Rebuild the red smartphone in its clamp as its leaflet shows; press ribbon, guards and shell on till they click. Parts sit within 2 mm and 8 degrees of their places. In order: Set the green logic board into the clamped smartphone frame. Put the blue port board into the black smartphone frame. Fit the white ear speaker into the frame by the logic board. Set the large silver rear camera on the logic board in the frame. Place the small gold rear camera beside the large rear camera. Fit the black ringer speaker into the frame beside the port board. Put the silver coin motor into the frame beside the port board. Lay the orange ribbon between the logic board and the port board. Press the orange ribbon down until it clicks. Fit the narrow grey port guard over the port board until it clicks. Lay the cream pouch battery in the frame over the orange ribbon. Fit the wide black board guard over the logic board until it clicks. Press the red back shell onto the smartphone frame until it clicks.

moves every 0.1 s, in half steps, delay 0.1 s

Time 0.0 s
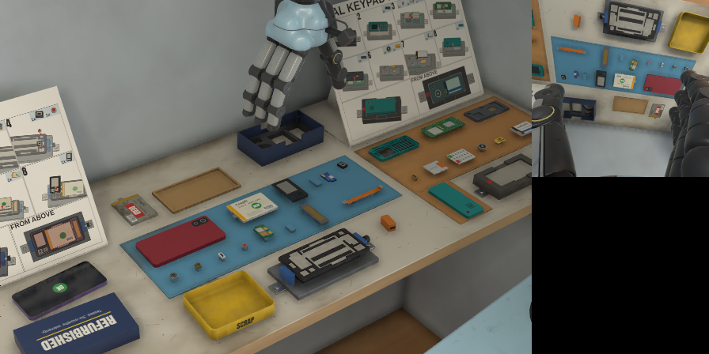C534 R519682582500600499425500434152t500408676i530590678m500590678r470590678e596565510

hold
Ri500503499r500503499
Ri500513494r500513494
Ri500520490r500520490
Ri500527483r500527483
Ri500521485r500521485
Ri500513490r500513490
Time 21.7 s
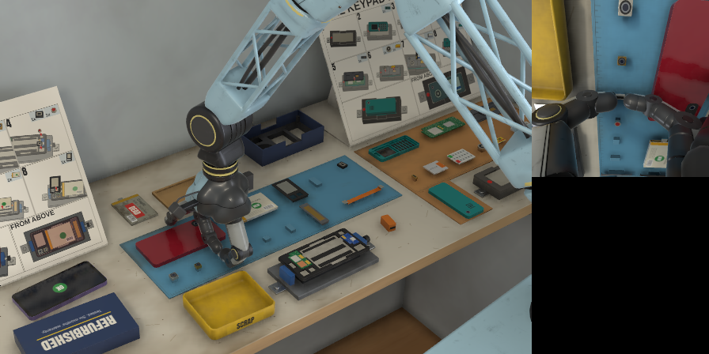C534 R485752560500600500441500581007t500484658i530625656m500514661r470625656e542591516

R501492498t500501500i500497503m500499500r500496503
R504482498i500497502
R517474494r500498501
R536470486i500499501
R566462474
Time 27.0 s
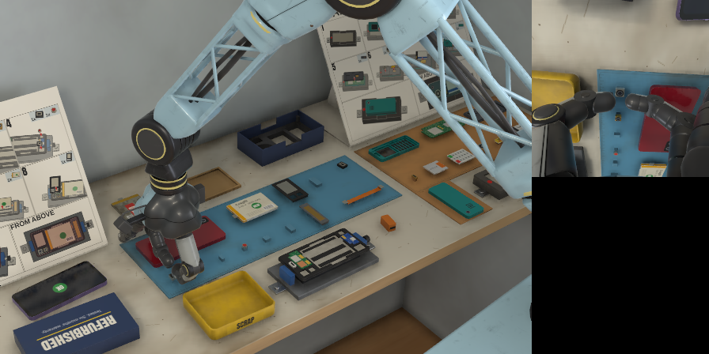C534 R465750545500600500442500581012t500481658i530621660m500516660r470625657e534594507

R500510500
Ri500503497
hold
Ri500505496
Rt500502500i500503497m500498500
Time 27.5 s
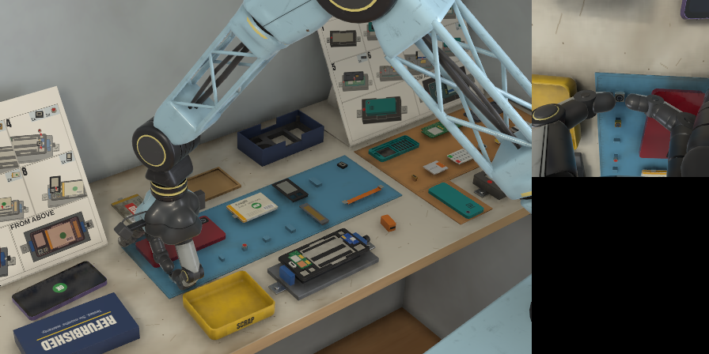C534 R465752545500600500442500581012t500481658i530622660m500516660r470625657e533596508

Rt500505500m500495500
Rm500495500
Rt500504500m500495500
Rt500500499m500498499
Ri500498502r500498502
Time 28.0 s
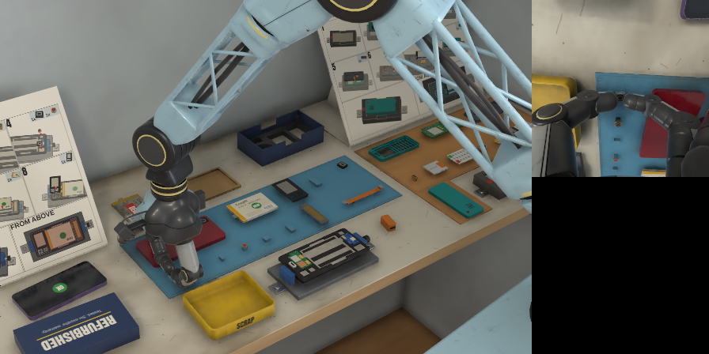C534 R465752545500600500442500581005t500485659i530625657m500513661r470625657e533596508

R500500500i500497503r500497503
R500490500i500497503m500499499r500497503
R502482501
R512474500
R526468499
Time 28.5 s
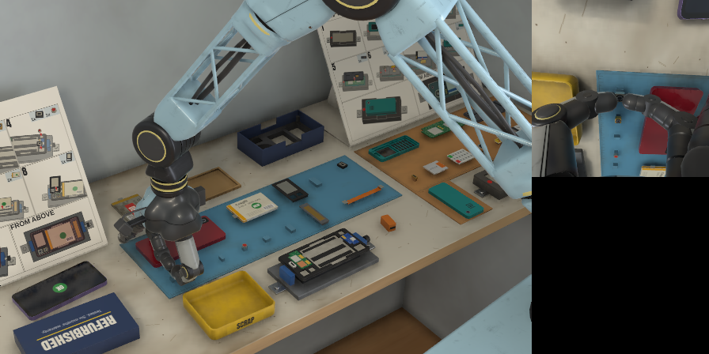C534 R466750545500600500442500581006t500484658i530622660m500513660r470622660e534595508

R549460499i500500499r500500499
R571460497
R588472496i500499500r500499500
R598488495
R604498493
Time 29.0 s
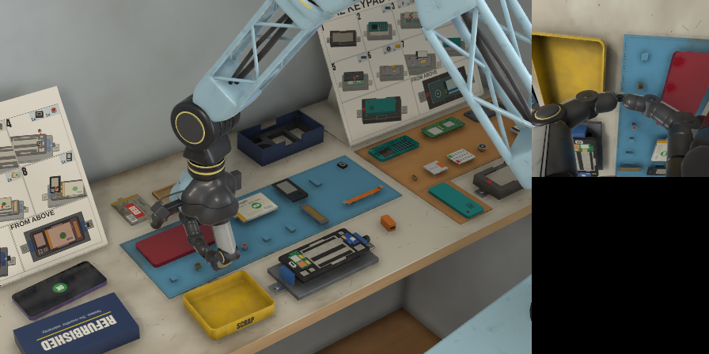C534 R483741544499600500442500581006t500484658i530620660m500513660r470621660e546584505

R605500494r500500501
R605500494i500500501
R601502497
R593506496r500500499
R578510497i500501499r500501499
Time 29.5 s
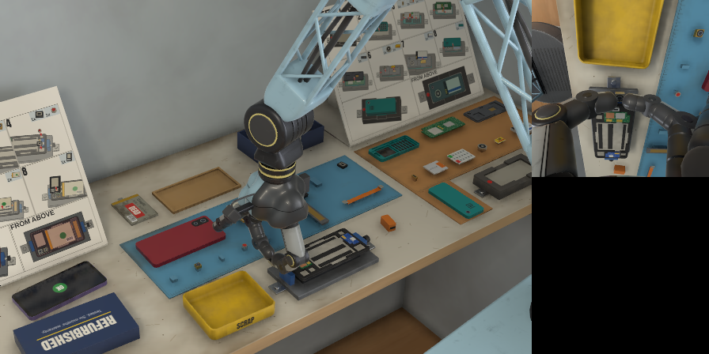C534 R511741543499600500442500581006t500484658i530621660m500513660r470621661e561575505

R555514497i500501499r500501499
R534516497r500499501
R517512498
Rr500499501
hold
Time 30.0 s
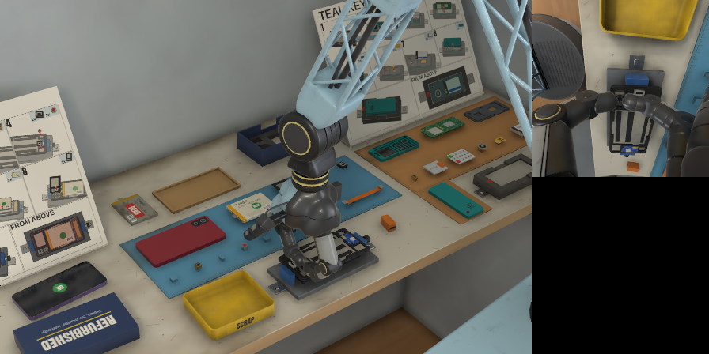C534 R522744542500600500442500581006t500484658i530620661m500513660r470620661e565573506

R500500500
hold
R500504500
R500508500
R500508500
R502506501
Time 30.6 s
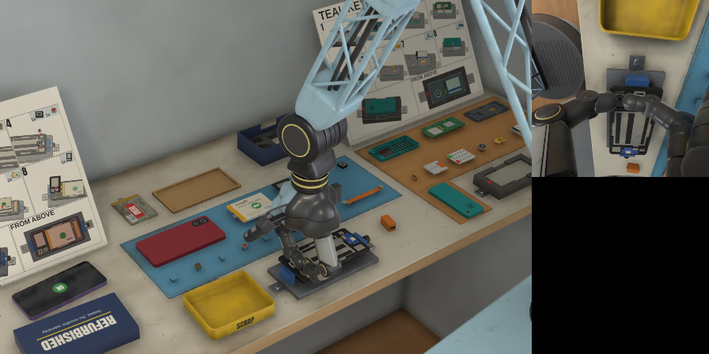C534 R522746542500600500442500581006t500484658i530620662m500513660r470620661e564574507

R502504501
R500502500
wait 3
Ri500501499
Rt500499500i500501500m500501500
hold
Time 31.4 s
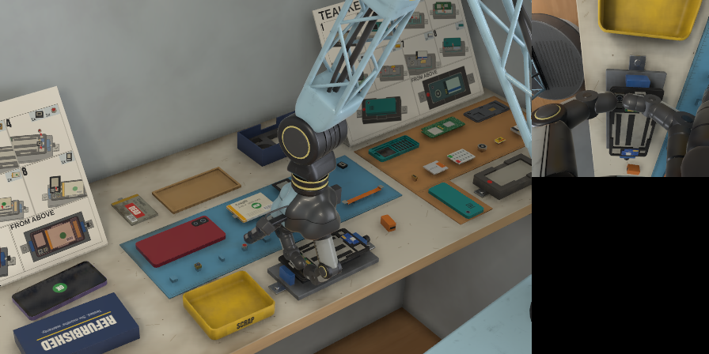C534 R522746542500600500442500581006t500484658i530619662m500513660r470620661e564574507

Rt500498500i500501499m500502500
Rt500498500m500502500
Rt500499500i500499501
Ri500499501
R500498500
R500492500
R497484501i500502498m500501500r500501499
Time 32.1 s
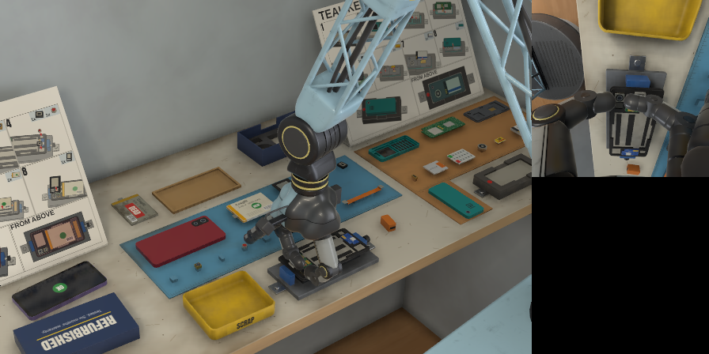C534 R522746542500600500442500581010t500482658i530619662m500515660r470620661e564574507

R489480503i500504497r500503498
R474480505i500505495m500499500r500504496
R450488510t500501500m500499500
R431496515i500503497r500503497
R412500520i500503497
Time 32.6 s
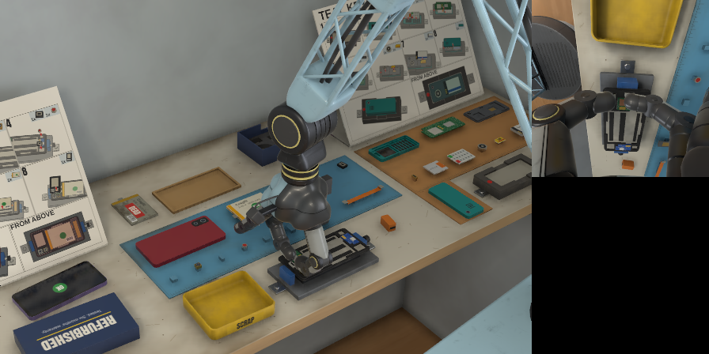C534 R516742543500600500442500581009t500482658i530621661m500515660r470621660e564574505

R399500522t500501500i500503497
R394500524i500503497
R395502522i500503497
R406512522i500503497
R420524518i500506495
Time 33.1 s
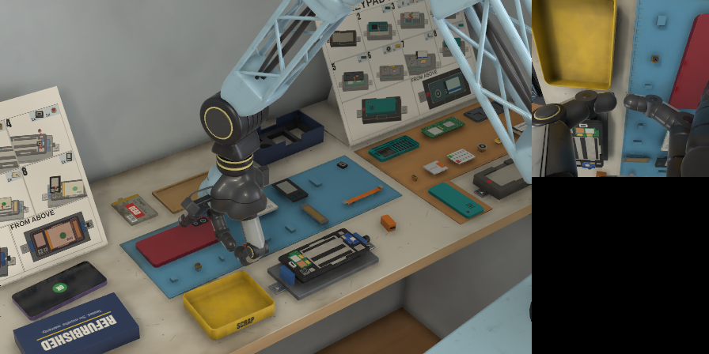C534 R489742549501600499442501581008t500483658i530619662m500515660r470622659e550583508

R442526512502500504500i500507494
R464522507i500507493
R486510504i500503497
R496504502i500502498
hold
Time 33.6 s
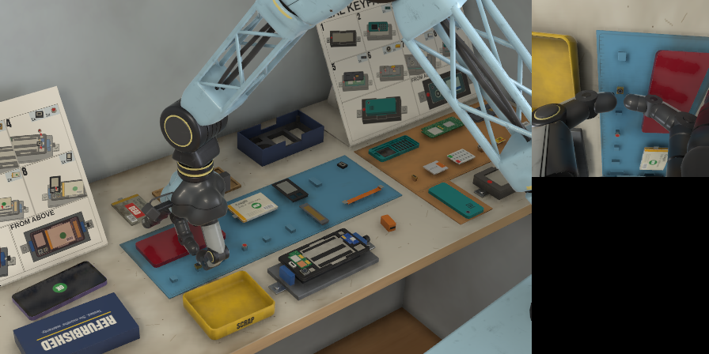C534 R475748552500600500442500581008t500483658i530622659m500515660r470623659e540591511

R501498498500500500500i500504496
hold
hold
R500510500i500504496
R500520500
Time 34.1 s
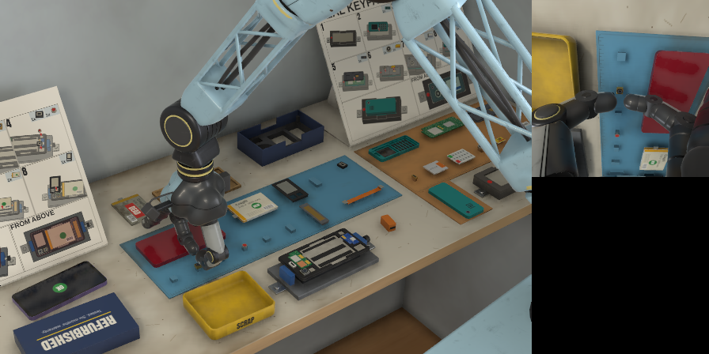C534 R475747552500600500442500581008t500483658i530622660m500515660r470623659e540591511

R500524500
R500518500
hold
hold
R502500501
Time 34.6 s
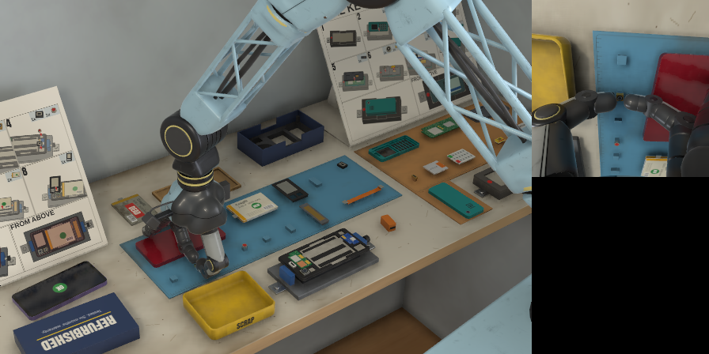C534 R475752552500600500442500581008t500483658i530622660m500515660r470623659e538593512

hold
hold
hold
Rt500503500i500503497m500497500r500502498
Rt500505500m500495500
Rm500495500
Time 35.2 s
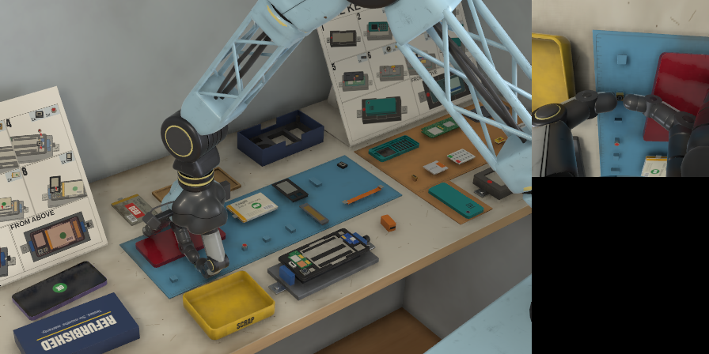C534 R475752552500600500442500581005t500484658i530621660m500513660r470622659e538593512

Rt500504500m500495500
Rt500500499i500503497m500499499r500502498
Ri500502498
R500496500r500501499
R500486500i500502498
R507478500
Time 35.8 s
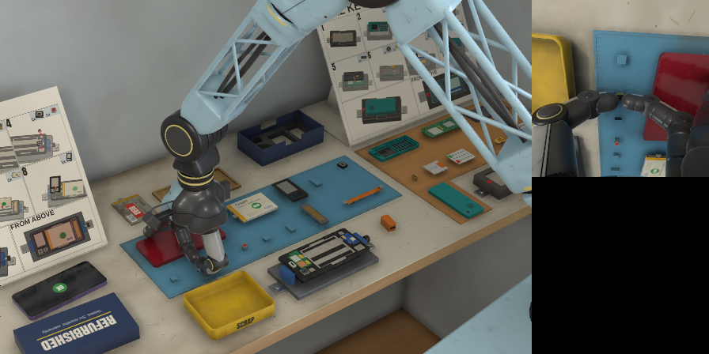C534 R475751552500600500442500581003t500485658i530619662m500512660r470620661e538593512

R520472498
R541464494
R564458489
R586464488
R604482484
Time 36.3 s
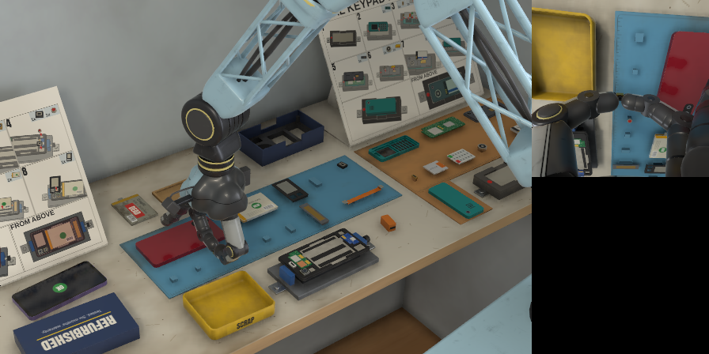C534 R486742551499600501442499581003t500485658i530618663m500512660r470620662e547585509

R612496482
R615500481
R608502482
R596508486
R573514489
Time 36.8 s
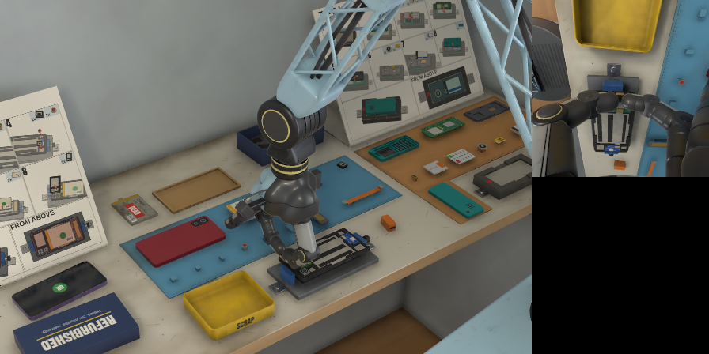C534 R515741546499600501442499581003t500485658i530618663m500512660r470620662e563574506

R551518492
R528514496
R511508497
hold
hold
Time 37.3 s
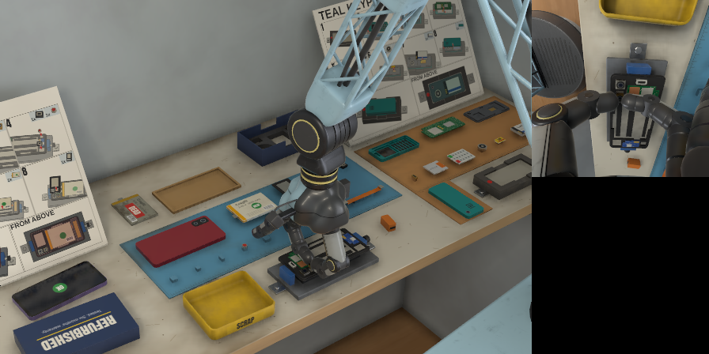C534 R525745544499600500442499581003t500485658i530618663m500512660r470620662e567573508

hold
R500504500
R500508500
R500508500
R500506500
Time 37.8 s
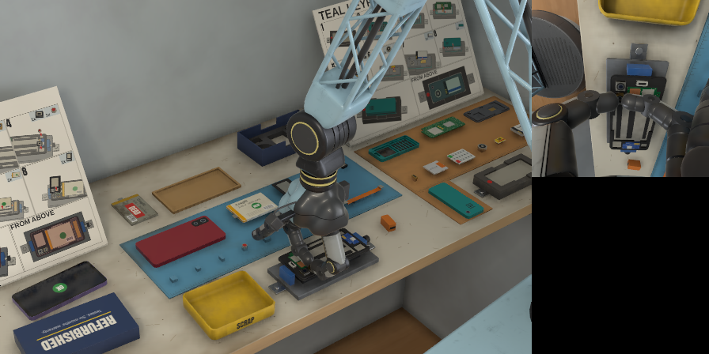C534 R525746544500600500442500581003t500485658i530618663m500512660r470620662e566574508

hold
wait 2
Ri500502498r500501499
Ri500501500r500501500
Rt500499500m500501500
Ri500501499r500501499
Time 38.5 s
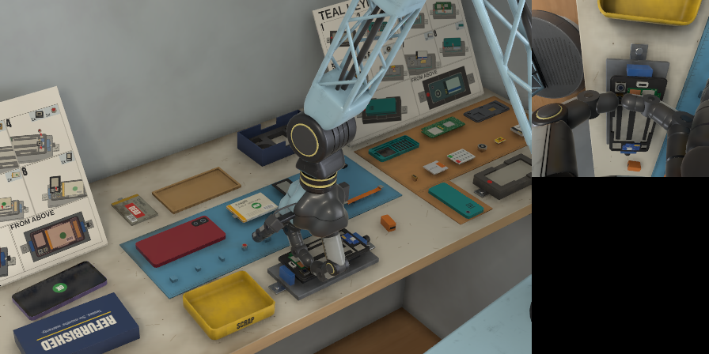C534 R525746544500600500442500581003t500485658i530617663m500512660r470619662e566574508

Rt500498500i500499501m500502500r500499501
Rt500498500i500498502m500503500r500501500
Ri500499501r500499501
Ri500501499r500501500
R500496500
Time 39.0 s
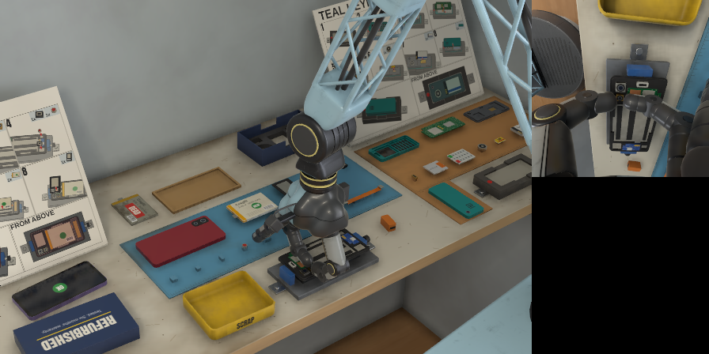C534 R525746544500600500442500581008t500483658i530617664m500514660r470619662e566574508

R500488500r500501499
R501480505500504500500t500497500i500505496m500503500r500502499
R504476516500514500500t500496500i500506495m500504500r500504497
R507482532500528500500r500503497
R510494547500544500500i500505495r500503498
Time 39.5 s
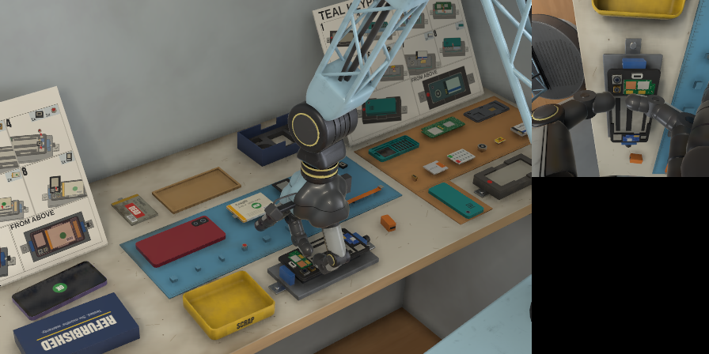C534 R526742546500600500448500585014t500480658i530619662m500517660r470622659e568572507

R514500564502558501500
R518500577502570501500i500505496
R519498583502576501500i500503497r500502498
R519500587503578499500i500503497
R518502584503578499500i500505496
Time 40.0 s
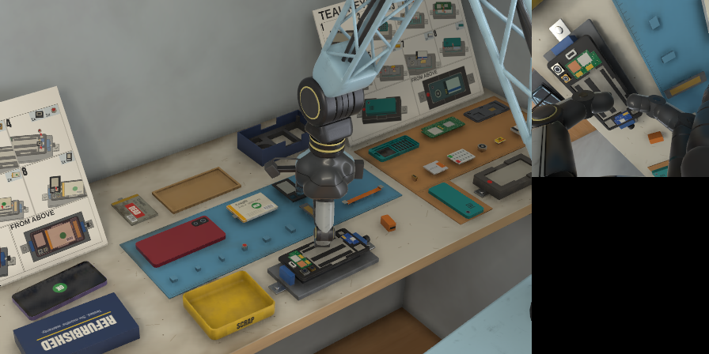C534 R530742566500600501507499600016t500479657i530619662m500518660r470624657e565575510

R518500584503578499500e461526515
R520500585503578499500i500503497e459528515
R517500586503578499500i500504496e457532519
R519500587503578499500i500505496
R518500584501576498500i500505496
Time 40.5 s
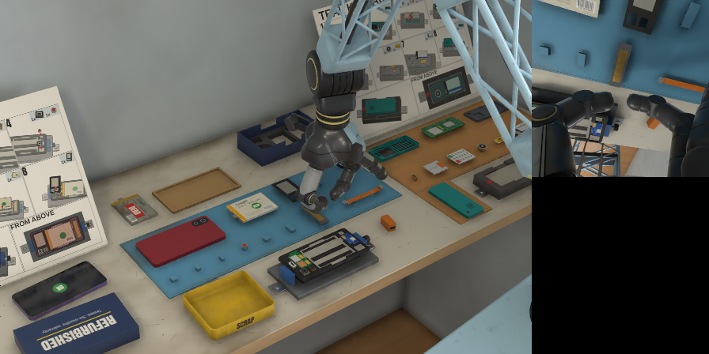C534 R535742589502600502573497568016t500479658i530620661m500518660r470624657e555582516

R518500584502576497500i500504496
R517500586502578497500i500501499
R518500584501578498500i500502498
R520500585501578498500
R520504585501578498500
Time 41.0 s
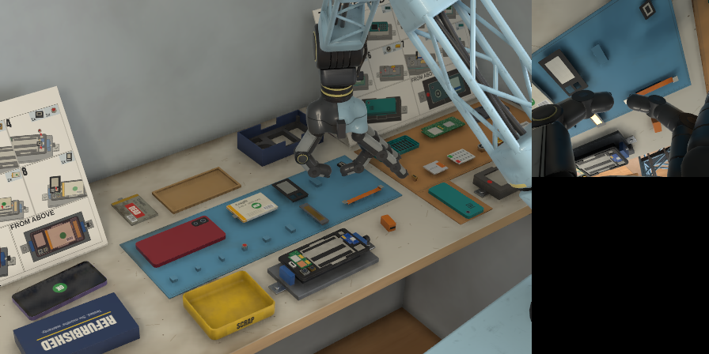C534 R540742612505600499600495500016t500479658i530623659m500519660r470624657e543594524

R519510587501576498500
R519520583501572498500
R516528572501564498500
R513530554501550498500
R508526537502534501500
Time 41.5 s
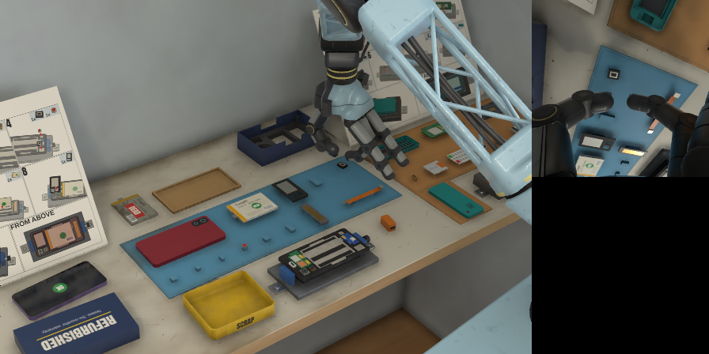C534 R544746633506600495578492438016t500479658i530623659m500519660r470624657e535612538

R506518522502518501500
R502506508502506501500
R500502500
hold
R500500500500500500500
